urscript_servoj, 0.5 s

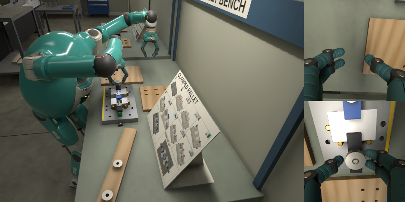R joints 120 28 -73 114 100 -88 -93, 307 71 94, -1 1 -100, -90 -43 0, 39, tips 0 -29 146, 12 27 146, -12 28 147. L joints 92 96 -48 114 -71 102 -109, 418 345 176, -1 0 -100, -90 -44 1, 36, tips 0 28 146, 12 -26 146, -12 -26 147. Torso joints 416. Base. Camera 769 -869 663, -21 80 -56, 96 28 3
servoj([2.0881, 0.4939, -1.2659, 1.9972, 1.7408, -1.5422, -1.6269]) # right
rq_move(176) # right
set_thumb([0.000, -0.029, 0.146]) # right
set_index([0.012, 0.027, 0.146]) # right
set_middle([-0.012, 0.028, 0.147]) # right
servoj([1.6025, 1.6759, -0.8335, 1.9811, -1.2440, 1.7823, -1.9022]) # left
rq_move(182) # left
set_thumb([0.000, 0.028, 0.146]) # left
set_index([0.012, -0.026, 0.146]) # left
set_middle([-0.012, -0.026, 0.147]) # left
set_torso([0.416])
set_base([0.000, 0.000, 0.0000])

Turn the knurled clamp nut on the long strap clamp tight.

servoj([2.0596, 0.4755, -1.2348, 1.9936, 1.7220, -1.5810, -2.3115]) # right
set_thumb([0.000, -0.028, 0.146]) # right
set_index([0.012, 0.028, 0.146]) # right
rq_move(181) # left
set_base([0.000, 0.000, -0.0001])
